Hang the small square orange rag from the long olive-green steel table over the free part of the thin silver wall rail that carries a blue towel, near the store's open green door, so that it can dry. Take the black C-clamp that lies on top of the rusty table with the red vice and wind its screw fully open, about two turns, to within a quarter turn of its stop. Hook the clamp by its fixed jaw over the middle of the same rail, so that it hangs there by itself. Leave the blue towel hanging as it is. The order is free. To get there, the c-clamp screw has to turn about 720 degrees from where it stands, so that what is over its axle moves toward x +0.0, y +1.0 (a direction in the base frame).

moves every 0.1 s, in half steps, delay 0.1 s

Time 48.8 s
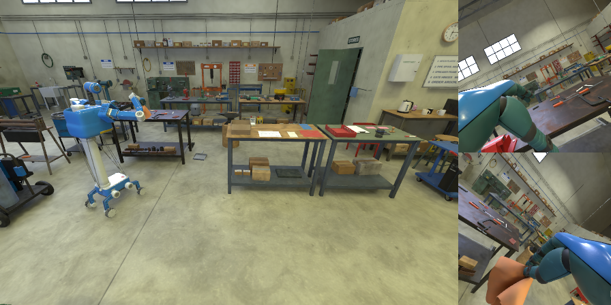C526 R214633893514591538533460585000t519538625i522553626m508548624e238645796 L083652968530577556506557418096t515512623i521394624m504394625e000623884

hold
hold
hold
hold
hold
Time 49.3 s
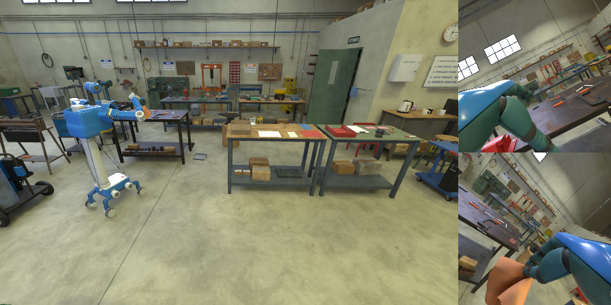C526 R214633893514591538533460585000t519538625i522553626m508548624e238645796 L083652968530577556506557418096t515512623i521394624m504394625e000623884

hold
hold
hold
hold
hold
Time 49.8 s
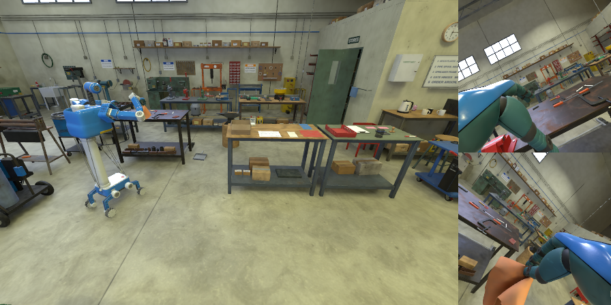C526 R214633893514592538533460585000t519538625i522553626m508548624e238645796 L083652968530577556506557418096t515512623i521394624m504394625e000623884

hold
hold
hold
hold
hold
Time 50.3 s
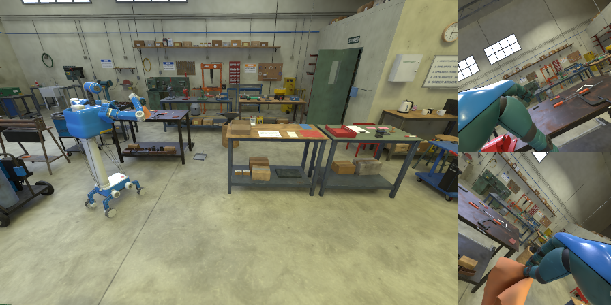C526 R214633893514592538533460585000t519538625i522553626m508548624e238645796 L083652968530577556506557418096t515512623i521394624m504394625e000623884

hold
hold
hold
hold
hold
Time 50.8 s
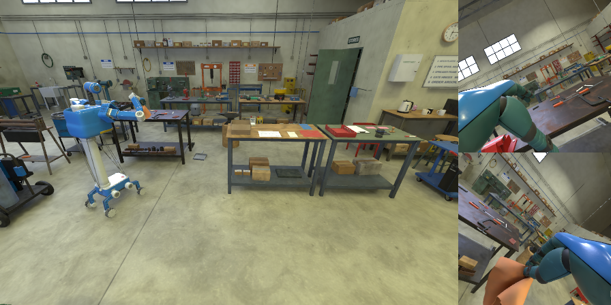C526 R214633893514591538533460585000t519538625i522553626m508548624e238645796 L083652968530577556506557418096t515512623i521394624m504394625e000623884

hold
hold
hold
hold
hold
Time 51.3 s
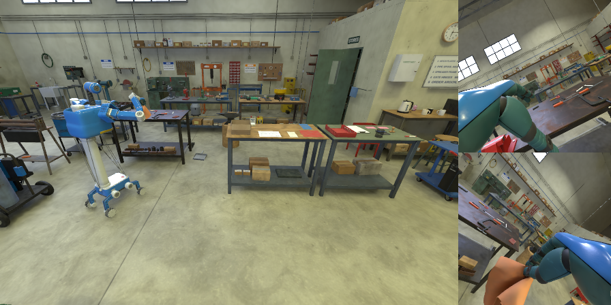C526 R214633893514591538533460585000t519538625i522553626m508548624e238645796 L083652968530577556506557418096t515512623i521394624m504394625e000623884

hold
hold
hold
hold
hold
B501501499
